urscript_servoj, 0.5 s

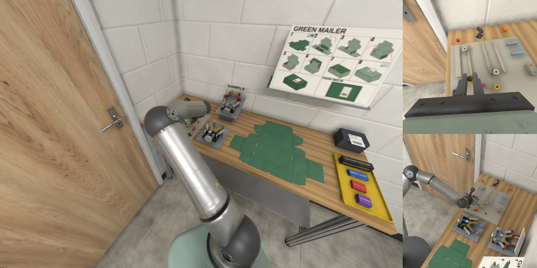R joints -28 52 -60 97 102 68 72, 701 -11 81, 59 44 -68, 60 -80 0, 12. Torso joints 480. Base. Head -21 44. Camera 9 121 627, 67 -26 -69, -36 -93 0
servoj([-0.4926, 0.9046, -1.0447, 1.6987, 1.7830, 1.1819, 1.2526])
rq_move(226)
set_torso([0.480])
set_base([0.000, 0.000, 0.0000])
set_head([-0.3647, 0.7665])

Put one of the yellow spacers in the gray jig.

servoj([-0.3726, 0.8025, -1.1184, 1.8780, 1.6591, 1.3697, 1.0286])
rq_move(255)
set_torso([0.479])
set_head([-0.3621, 0.7653])
